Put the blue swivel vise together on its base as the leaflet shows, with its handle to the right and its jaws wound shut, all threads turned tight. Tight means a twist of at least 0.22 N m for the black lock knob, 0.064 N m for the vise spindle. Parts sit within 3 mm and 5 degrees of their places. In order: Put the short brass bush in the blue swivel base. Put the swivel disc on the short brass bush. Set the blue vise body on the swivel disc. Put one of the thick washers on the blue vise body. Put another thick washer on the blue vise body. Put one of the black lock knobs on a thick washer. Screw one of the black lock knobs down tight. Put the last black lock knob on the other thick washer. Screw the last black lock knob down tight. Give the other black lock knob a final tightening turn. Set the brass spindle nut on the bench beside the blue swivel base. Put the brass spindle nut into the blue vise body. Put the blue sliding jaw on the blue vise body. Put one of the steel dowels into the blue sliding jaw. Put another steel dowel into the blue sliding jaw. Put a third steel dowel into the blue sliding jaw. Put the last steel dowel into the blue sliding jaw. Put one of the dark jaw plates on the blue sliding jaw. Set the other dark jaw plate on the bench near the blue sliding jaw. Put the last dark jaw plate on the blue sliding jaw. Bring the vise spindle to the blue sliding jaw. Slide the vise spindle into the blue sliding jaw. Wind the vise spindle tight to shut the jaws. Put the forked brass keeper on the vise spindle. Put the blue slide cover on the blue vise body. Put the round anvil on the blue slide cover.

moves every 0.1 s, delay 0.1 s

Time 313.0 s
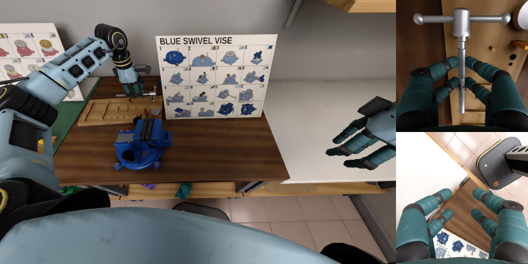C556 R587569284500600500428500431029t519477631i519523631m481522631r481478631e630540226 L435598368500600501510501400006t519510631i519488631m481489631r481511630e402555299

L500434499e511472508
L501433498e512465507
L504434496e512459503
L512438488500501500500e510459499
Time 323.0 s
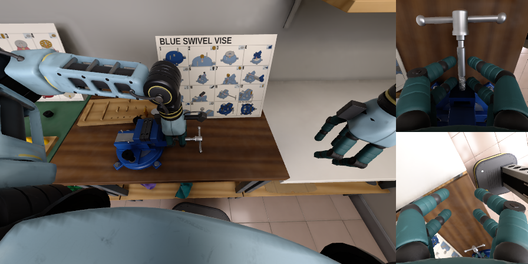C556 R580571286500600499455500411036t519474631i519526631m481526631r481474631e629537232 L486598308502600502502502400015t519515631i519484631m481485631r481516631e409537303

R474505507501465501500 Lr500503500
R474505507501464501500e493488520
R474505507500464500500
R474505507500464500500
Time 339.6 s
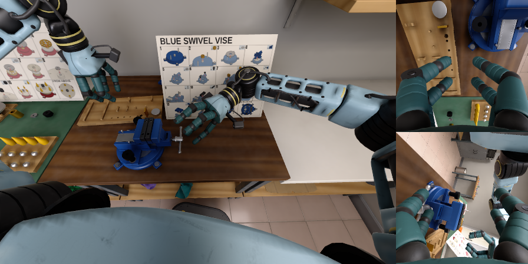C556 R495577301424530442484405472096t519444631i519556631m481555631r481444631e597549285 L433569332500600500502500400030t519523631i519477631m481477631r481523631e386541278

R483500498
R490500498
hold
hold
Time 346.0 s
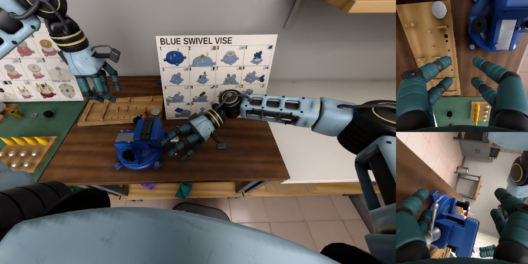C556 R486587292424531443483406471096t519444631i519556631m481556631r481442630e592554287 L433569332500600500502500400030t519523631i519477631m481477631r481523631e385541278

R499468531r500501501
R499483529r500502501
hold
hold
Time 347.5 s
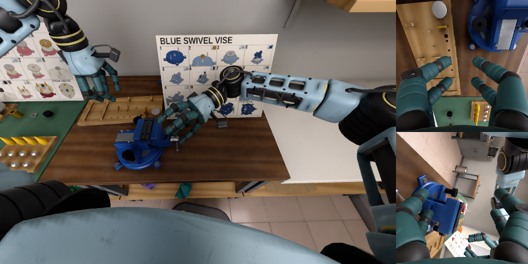C556 R485577301424531443483406472096t519444631i519556631m481556631r481444631e589547289 L433569332500600500502500400030t519523631i519477631m481477631r481523631e386540277

R500500505
R500501505
R501501505
R501502505
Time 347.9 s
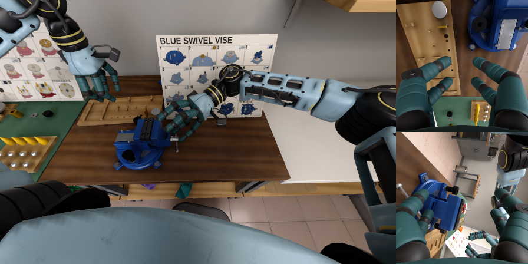C556 R485577303424531443483406472096t519444631i519556631m481556631r481444631e587548289 L433569332500600500502500400030t519523631i519477631m481477631r481523631e386540277

R501502505
R500503505
R500503505r500500499
R500504505
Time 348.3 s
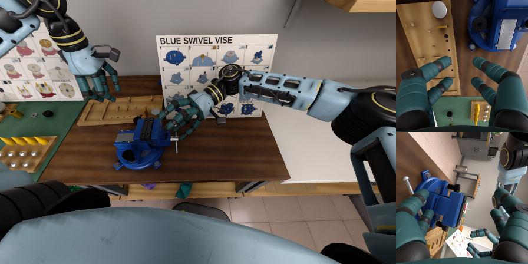C556 R485578305424531443483406472096t519444631i519556631m481556631r481444631e586549290 L433569332500600500502500400030t519523631i519477631m481477631r481523631e386540277

R501504504
R501504504r500499500
R501504503r500498500
R501505503
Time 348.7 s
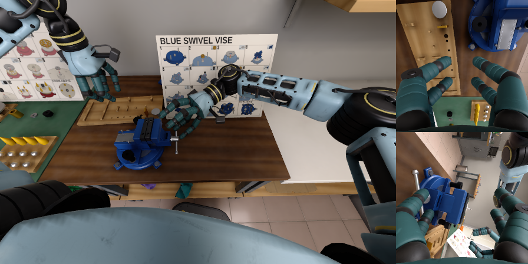C556 R485579308424531443483406472096t519444631i519556631m481556631r481445631e585550290 L433569332500600500502500400030t519523631i519477631m481477631r481523631e386540277

R501506502r500498500
R501506502
R500506502
R500506502r500495499
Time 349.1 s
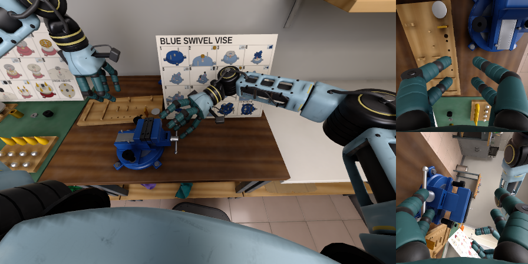C556 R485581309424531443483406472096t519444631i519556631m481556631r481446631e584551291 L433569332500600500502500400030t519523631i519477631m481477631r481523631e386540277

R500507501
R500507501r500493499
R501507500r500492498
R501507500r500491498
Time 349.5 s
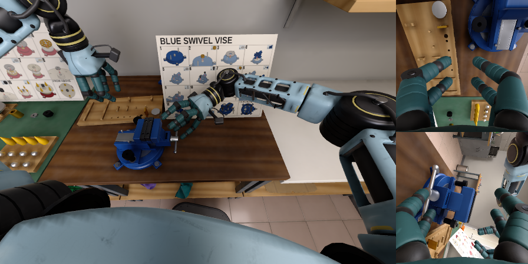C556 R485583310424531443483406472096t519444631i519556631m481556631r481448632e583552291 L433569332500600500502500400030t519523631i519477631m481477631r481523631e386540278

R500498499r500489498
R500496499r500487497
Rr500486497
Rr500488497
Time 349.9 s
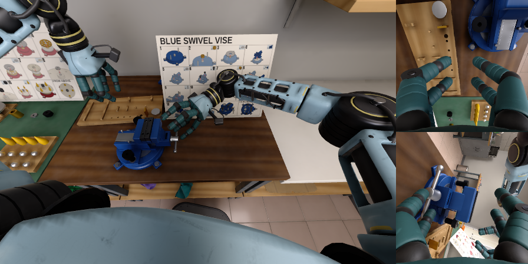C556 R485584310424531443483406472096t519444631i519556631m481556631r481448632e582552291 L433569332500600500502500400030t519523631i519477631m481477631r481523631e386540278

Rr500489497
hold
R502497499r500489496 L502503501t500503500i500497500m500497500r500503500
R503492496 L506511506500499501500
R508488494r500489496 L511522512500498503500
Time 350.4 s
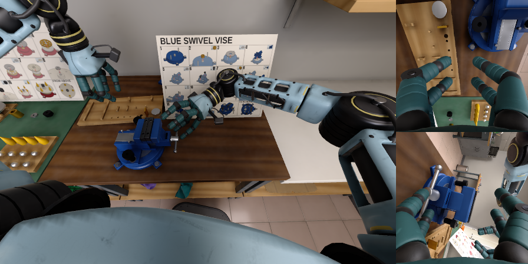C556 R485584310424530443484406472096t519444631i519556631m481556631r481445632e583552291 L433569332500600500502500400030t519523631i519477631m481477631r481523631e386540278

R517488494 L517533519500496504500
R527488495500499499500r500497499 L520541523500495505500
R535483497501499498500r500506502 L521545525500495505500
R542482496504499495500r500509503 L518542521501496504500
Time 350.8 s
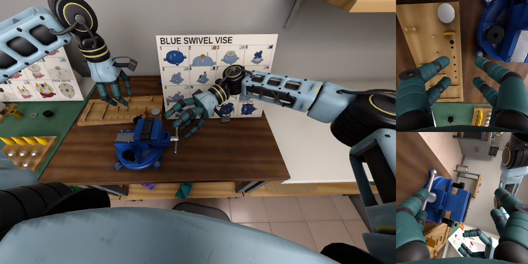C556 R490579308424531443483406472096t519444631i519556631m481556631r481435628e588550289 L438580339496600499506499400035t519526631i519474631m481474631r481526631e389540284

R551485495508500490500 L512534514501498503500
R558490493511499486500 L507523506
R562493492512499484500 L503512501
R563494493512499483500
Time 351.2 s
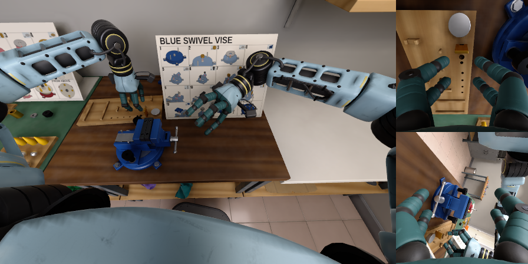C556 R507575307428543446473411464096t519444631i519556631m481556631r481442631e600542282 L442593345492600499509499400035t519526631i519474631m481474631r481526631e394542290

R563494493512499483500e527475469
R563495493512499482500
R563495493512499482500
R563495493513499482500
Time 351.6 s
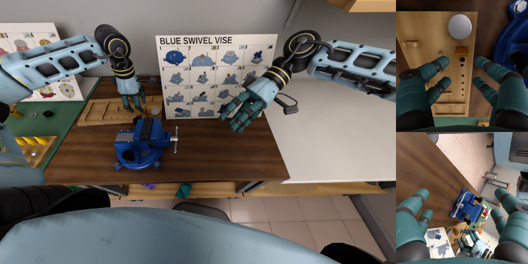C556 R530573306439565455456424451096t519444631i519556631m481556631r481443631e611533270 L442595345492600499509500400035t519526631i519474631m481474631r481526631e394542290

R563495493513499482500
R563495493512499482500
R563495493512500482500
R562495493512500482500e514497468
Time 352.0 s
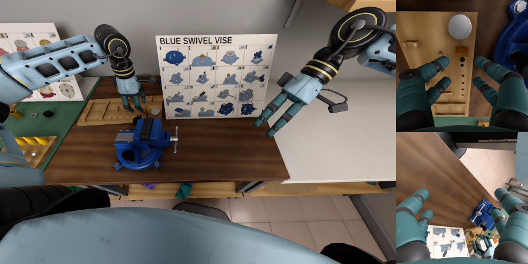C556 R553572304455583467442444440096t519444631i519556631m481556631r481443631e619530258 L442595345492600499509500400035t519526631i519474631m481474631r481526631e394542290

R562495493512500482500e513499468
R562495494512499482500e512502468 L500499499
R562496493512499482500
R561496493512499482500
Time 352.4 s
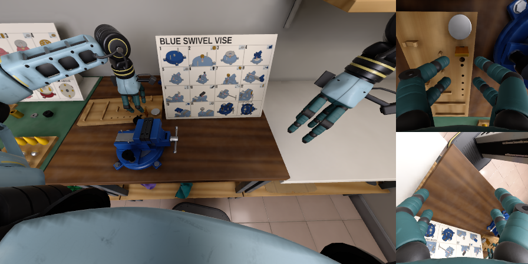C556 R576571302473594481433467434096t519444631i519556631m481556631r481443631e625530245 L442595345492600499509500400035t519526631i519474631m481474631r481526631e394542290

R559496493512500482500
R552496494510500484500
R541497495508500487500
R527498497505500491500
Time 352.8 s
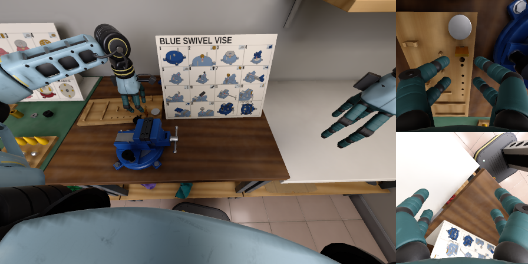C556 R597570301493600495429491430096t519444631i519556631m481556631r481443631e628535235 L442594345492600499509500400035t519526631i519474631m481474631r481526631e393542291

R514498499503500495500
hold
R501499499
hold
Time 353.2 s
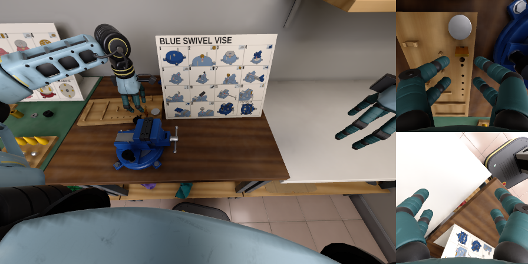C556 R605569301500600500428500430096t519444631i519556631m481556631r481443631e629537232 L442594345492600499509500400035t519526631i519474631m481474631r481526631e393542291

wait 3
R499499499 L499500499
L498500499
hold
hold
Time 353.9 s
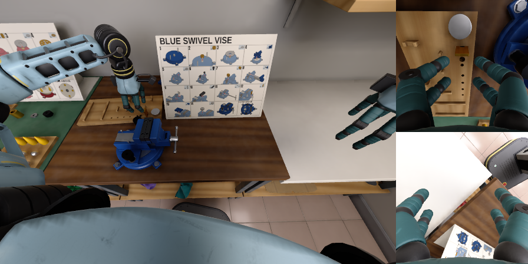C556 R605569301500600500428500430096t519444631i519556631m481556631r481443631e629537232 L442595345492600499509500400035t519526631i519474631m481474631r481526631e393542290

hold
L500506499
L500513499501499500500
L500518499
L499518499t500494500i500507500m500506500r500494500
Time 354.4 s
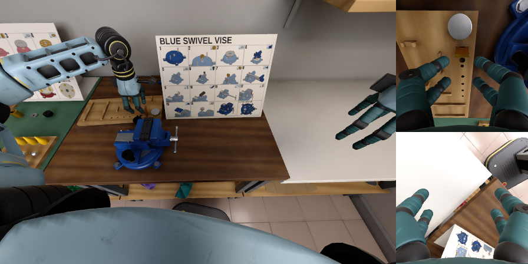C556 R605569301500600500428500430096t519444631i519556631m481556631r481443631e629537232 L442597345491600499509500400035t519526631i519474631m481474631r481526631e393543290

L499512499t500488500i500512500m500512500r500488500e500500500
Lt500491500i500509500m500509500r500491500
Lt500496498i500507498m500506498r500493498
Lt500494497i500510496m500508497r500491497
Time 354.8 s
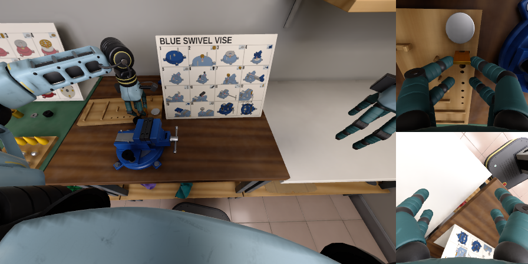C556 R605569301500600500428500430096t519444631i519556631m481556631r481443631e629537232 L442602345491600500510501401022t519519631i519481632m481480631r481519631e393544290

Lt500492497i500514495m500510496r500489496
L500498499i500512495
L500489498t500491497i500513495m500506498
L501479498500499500500
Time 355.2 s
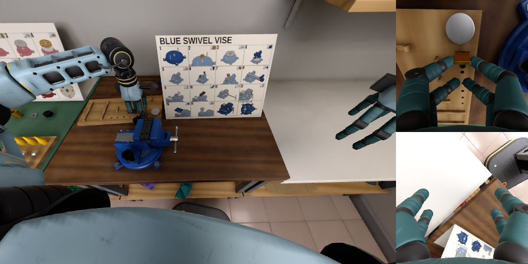C556 R605569301500600500428500430096t519444631i519556631m481556631r481443631e629537232 L442601345492600500510501401019t519518631i519482631m481491628r481508628e393543290

L503467496501494500500
L506461494502487500500
L510466489502477500500
L514476486503470500500
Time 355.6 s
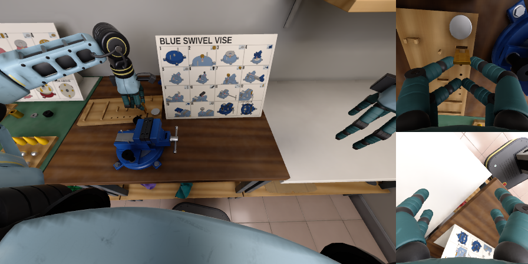C556 R605569301500600500428500430096t519444631i519556631m481556631r481443631e629537232 L443593345492600500514502401019t519517630i519482631m481493627r481507627e393541290

L515485484504466501500
L516487484504465501500e505490503
L516488484504464500500
L517487484504464500500
